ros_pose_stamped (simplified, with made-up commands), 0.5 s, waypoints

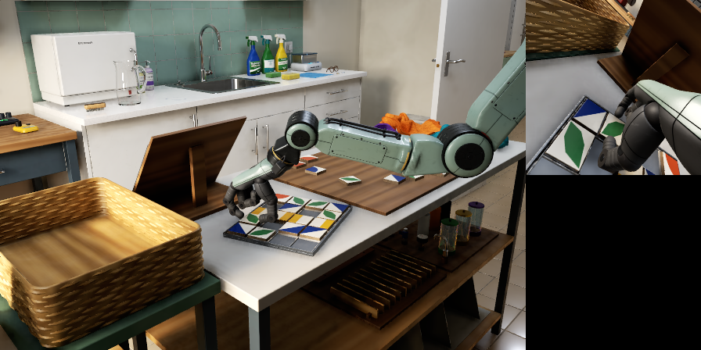R 514 523 14, 0 0 -100, 85 52 0, 26, tips 22 25 129, 22 86 131, 8 54 76, -13 51 67. Base. Camera -402 1029 488, 82 -48 -32, -51 -86 -2
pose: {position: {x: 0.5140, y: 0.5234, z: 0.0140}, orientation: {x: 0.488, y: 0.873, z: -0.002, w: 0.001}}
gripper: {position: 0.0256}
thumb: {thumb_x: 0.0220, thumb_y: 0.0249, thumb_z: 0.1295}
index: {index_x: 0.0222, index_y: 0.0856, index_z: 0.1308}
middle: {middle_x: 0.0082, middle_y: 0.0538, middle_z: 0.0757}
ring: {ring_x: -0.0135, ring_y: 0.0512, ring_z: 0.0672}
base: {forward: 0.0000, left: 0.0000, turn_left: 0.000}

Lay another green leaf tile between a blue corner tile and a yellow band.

pose: {position: {x: 0.5140, y: 0.5235, z: 0.0104}, orientation: {x: 0.488, y: 0.873, z: -0.001, w: 0.001}}
gripper: {position: 0.0104}
thumb: {thumb_x: 0.0220, thumb_y: 0.0294, thumb_z: 0.1280}
index: {index_x: 0.0233, index_y: 0.0796, index_z: 0.1288}
middle: {middle_x: 0.0082, middle_y: 0.0538, middle_z: 0.0764}
ring: {ring_x: -0.0135, ring_y: 0.0512, ring_z: 0.0671}
base: {forward: 0.0001, left: 0.0000, turn_left: 0.000}
